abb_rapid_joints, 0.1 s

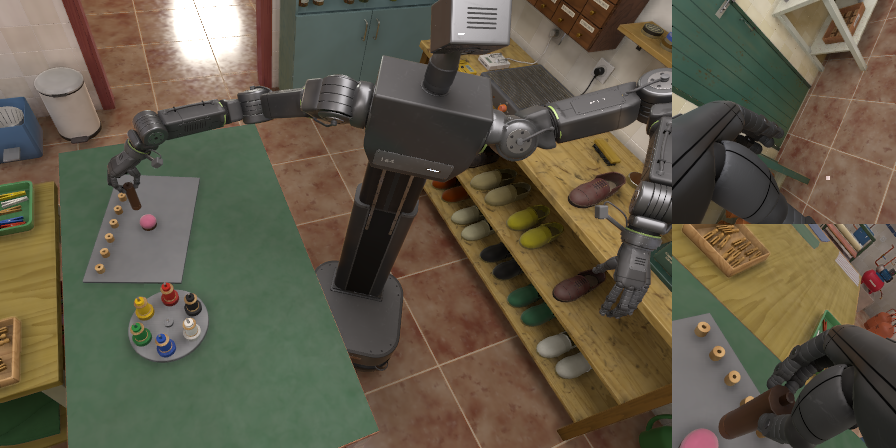R joints -39 46 60 84 47 -61 13, 220 -740 206, -1 -1 -100, 58 -82 0, 19, tips 12 21 104, 21 52 106, 5 54 105, -9 36 46, -18 35 43. L joints 31 123 -31 126 101 -43 23, 393 409 443, 0 0 -100, -100 0 0, 81, tips 13 10 103, 18 -89 104, 3 -90 105, -11 -90 102, -24 -88 86. Torso joints 925. Base. Camera 920 -145 1156, -61 -1 -79, -18 98 12
T_ROB_R: MoveAbsJ [-38.5,45.9,60.5,83.7,47.1,-60.5,12.9], vmax, fine, tool0;
T_ROB_R: g_MoveTo 19.4;
T_ROB_R: Set_thumb [12.5,21.4,104.2];
T_ROB_R: Set_index [20.6,52.3,105.5];
T_ROB_R: Set_middle [5.1,54.5,105.1];
T_ROB_R: Set_ring [-8.7,36.1,46.5];
T_ROB_R: Set_little [-18.4,35.1,42.5];
T_ROB_L: MoveAbsJ [31.3,122.5,-30.9,125.9,101.1,-43.0,23.4], vmax, fine, tool0;
T_ROB_L: g_MoveTo 80.6;
T_ROB_L: Set_thumb [12.6,10.4,103.3];
T_ROB_L: Set_index [17.7,-89.1,104.2];
T_ROB_L: Set_middle [3.3,-89.5,105.2];
T_ROB_L: Set_ring [-10.6,-90.1,102.1];
T_ROB_L: Set_little [-23.7,-87.9,85.7];
Set_torso [925.1];
Set_base [0.0,0.0,0.0];

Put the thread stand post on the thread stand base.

T_ROB_R: MoveAbsJ [-35.1,48.0,53.1,88.1,47.8,-60.8,13.0], vmax, fine, tool0;
T_ROB_R: g_MoveTo 4.4;
T_ROB_R: Set_thumb [14.5,39.3,99.2];
T_ROB_R: Set_index [18.7,42.4,102.4];
T_ROB_R: Set_middle [4.8,46.5,102.1];
T_ROB_R: Set_ring [-9.0,35.5,46.9];
T_ROB_R: Set_little [-18.0,35.1,42.5];
Set_base [-0.1,0.0,0.0];
